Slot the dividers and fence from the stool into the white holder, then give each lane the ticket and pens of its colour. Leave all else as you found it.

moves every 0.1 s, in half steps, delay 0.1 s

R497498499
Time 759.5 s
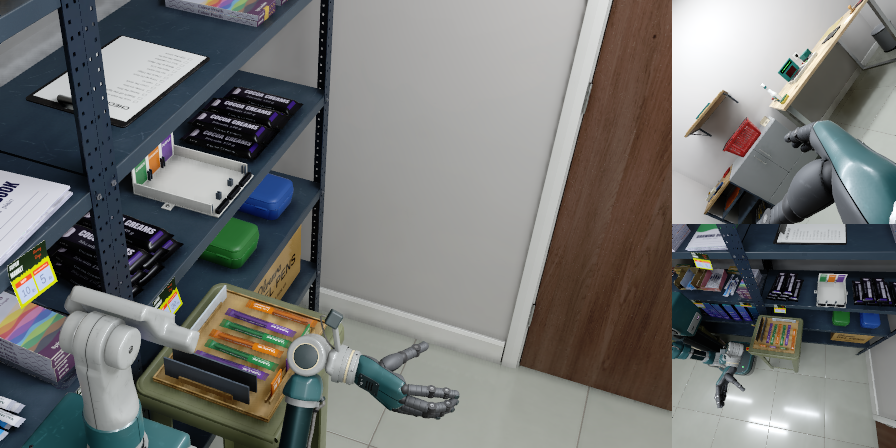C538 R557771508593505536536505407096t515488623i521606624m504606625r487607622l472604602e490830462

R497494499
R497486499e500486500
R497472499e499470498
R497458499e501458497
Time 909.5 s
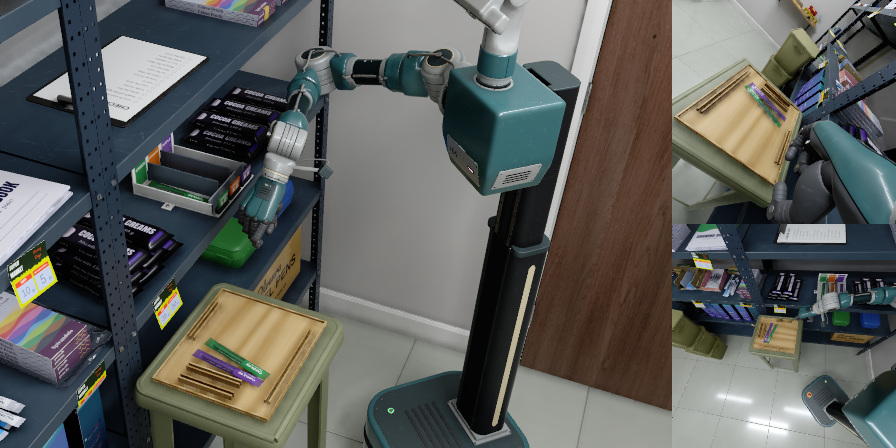C538 R473792612490599501463497407016t517525607i517569608m506543574r490540566l479539560e496744713

R486520395
R486520395500502504500
R485520397e484514399
R485524397e490510399
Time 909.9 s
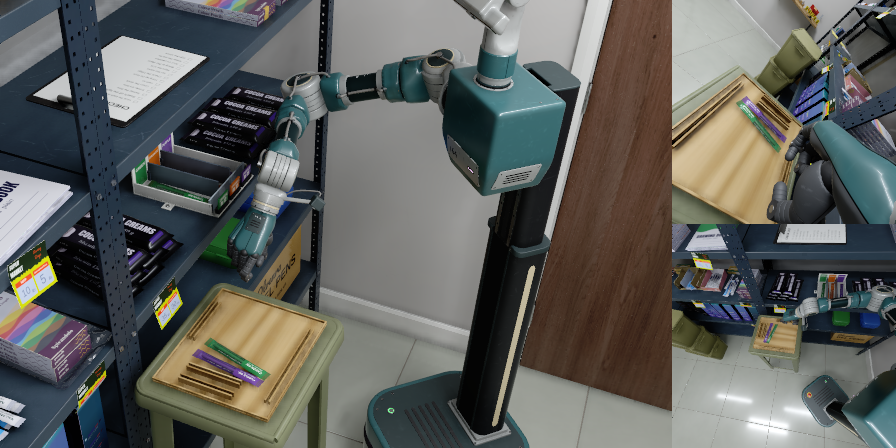C538 R470796592489599502463497407016t517525607i517569608m506543574r490540566l479539560e493748696

R486534404
R488546414
R491552432
R492550448
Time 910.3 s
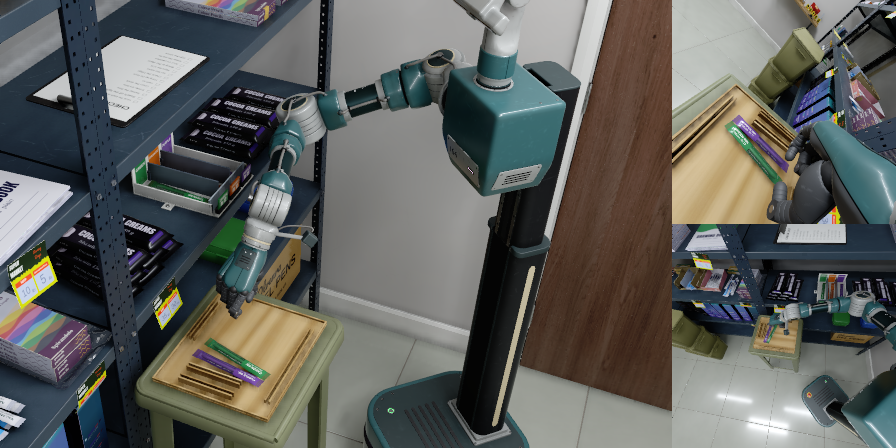C538 R466804570489599502462498407016t517525607i517569608m506543574r490540566l479539560e493752672

R496540465498500504500
R499530478
R500516489
R501506498500500500500
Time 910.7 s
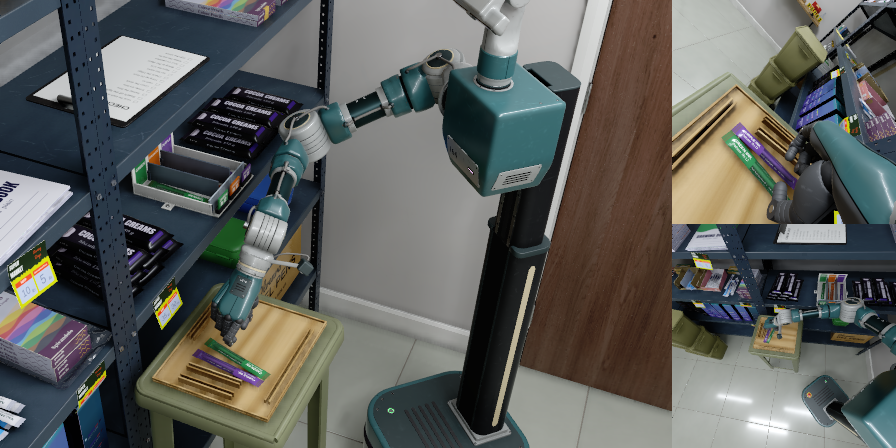C538 R465812564488599502462497407016t517525607i517569608m506543574r490540566l479539560e495755666

hold
hold
R512508492t500502500i500498500
R523518482t500503499i500497499l500500499
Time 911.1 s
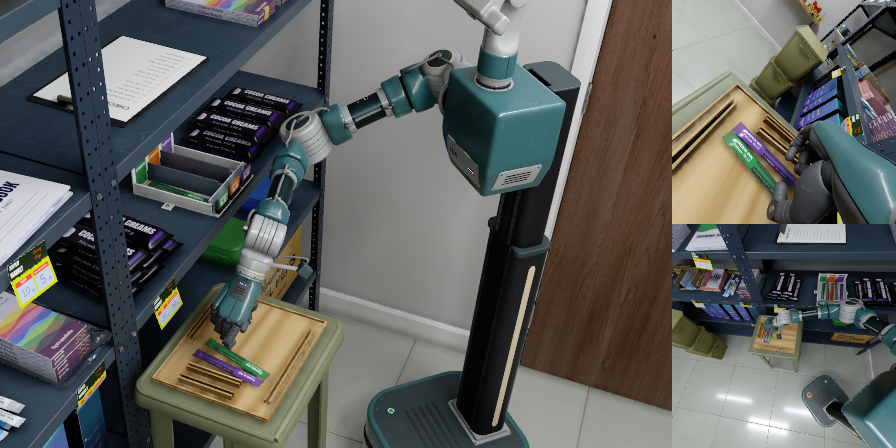C538 R465813564488599501462497407016t517525607i517569608m506543574r490540566l479539560e495756666

R534528474499500497500t500502500i500499500l500499500
R540534470t500502499i500498499l500500499
R540538470499500497500t501500500i500501500l501500500
R537538471499500497500i500501500
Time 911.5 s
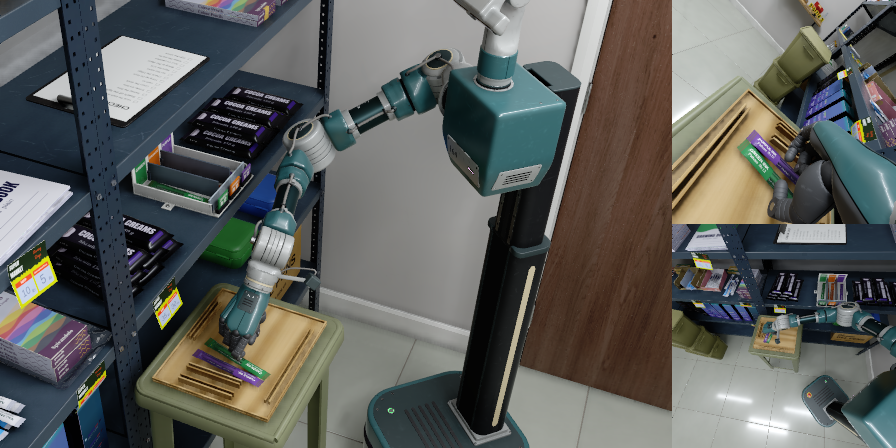C538 R472819558489599501462497407012t517528606i517566607m506543574r490540566l478539559e499760661

R525534483i500501500e513512480
R512528492
R505516498
hold
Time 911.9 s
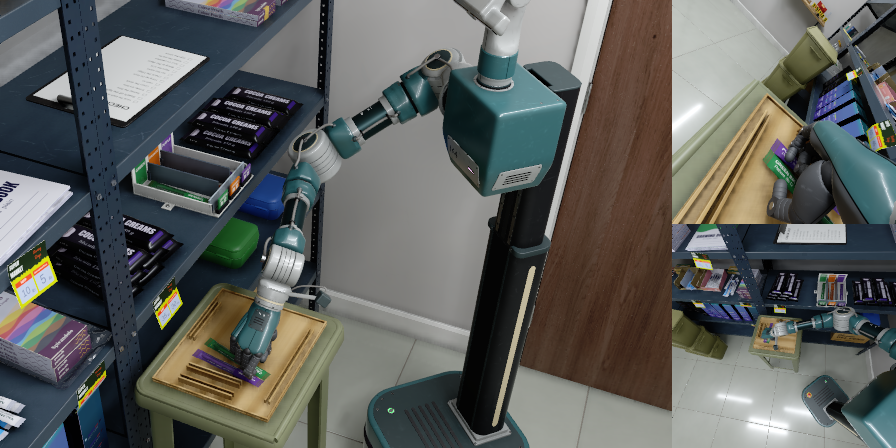C538 R476825555490600500462497407013t518527606i517567607m506543574r490540566l479539559e501762658

Ri500500501
R503504503i500500502
R506506511
R511506520
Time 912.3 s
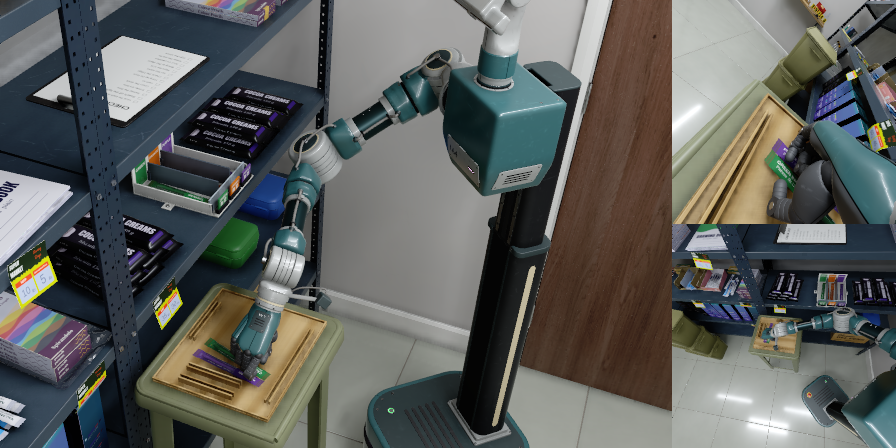C538 R476825555490600500462496407013t518527606i518566607m506543574r490540566l479539559e501762659

R513508525
R512504523
R507506514
R503508503
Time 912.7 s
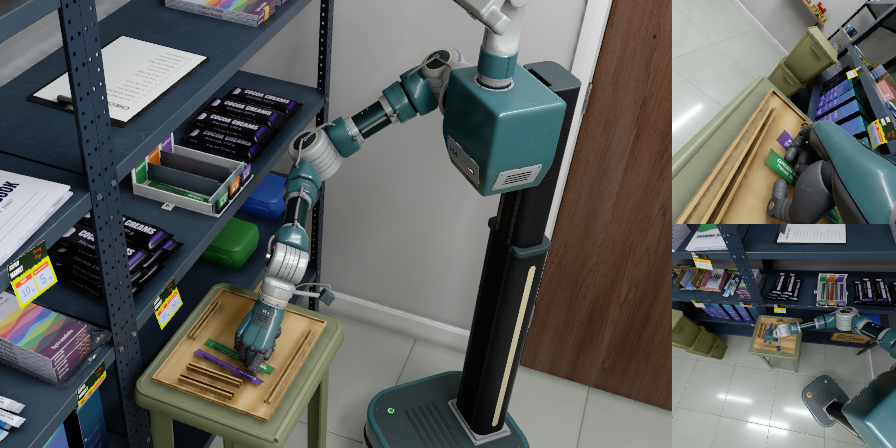C538 R478826560490600500462496407013t518527606i517567608m506543574r490540566l479539559e500764663

Ri500500499
R503504499
Rt499500500
hold
hold
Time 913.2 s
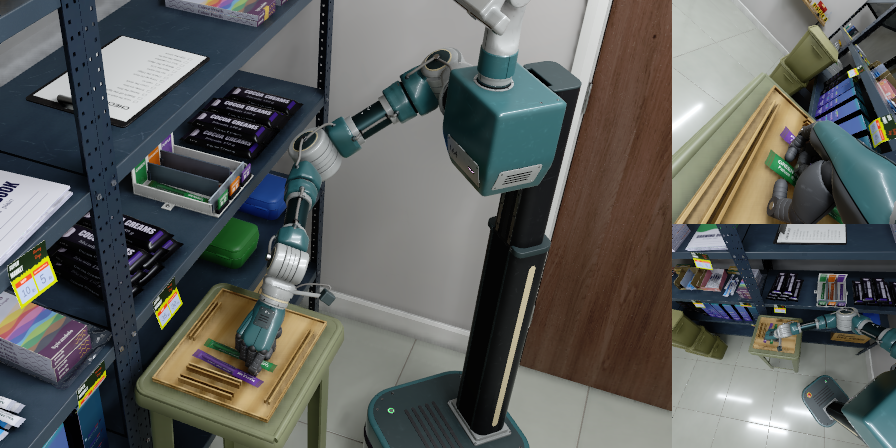C538 R478827560490600500462497407013t517527606i517567607m506543574r490540566l479539559e500764663

Rt500502501i500498501
Rt500504501i500496501
R502502501500500500500i500495500
Rt501503500i501495500
Rt500499500i500499500
Rt500500499i500498499m500500499r500500499l500500499
